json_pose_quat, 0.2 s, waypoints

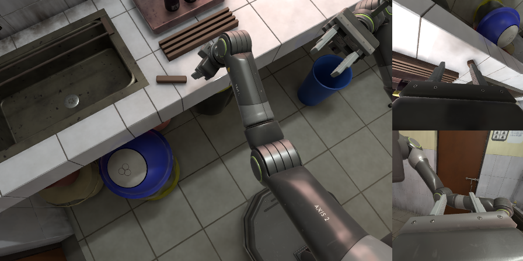R 478 -21 1124, -25 96 13, 95 22 22, 55. L 715 145 886, 39 18 -90, -43 90 0, 61. Camera 359 373 1623, 24 -14 -96, -51 -86 0
{"right": {"position": [0.478, -0.021, 1.124], "rotation": [0.541, -0.342, -0.565, -0.521], "gripper": 0.055}, "left": {"position": [0.715, 0.145, 0.886], "rotation": [0.217, -0.215, 0.951, 0.048], "gripper": 0.061}}

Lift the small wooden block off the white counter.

{"left": {"position": [0.721, 0.165, 0.893], "rotation": [0.223, -0.274, 0.933, 0.067]}}
